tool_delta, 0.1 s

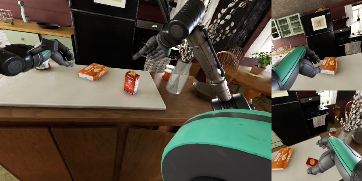R 50 132 450, -56 75 36, 55 1 84, 87, tips 15 -4 124, 21 98 126, 4 98 125, -12 98 122, -28 97 106. L -235 197 434, 30 70 64, 31 56 -76, 12, tips 16 -33 124, 21 -59 125, 4 -61 125, -12 -62 122, -27 -64 109. Camera 354, 9 57 82, 99 -16 0

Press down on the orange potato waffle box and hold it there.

R480499521500493499501t500500500i500500500m500500500r500500500l499502499 L509488548504491506501t500501500i500498499m500500500r500500500l500500500
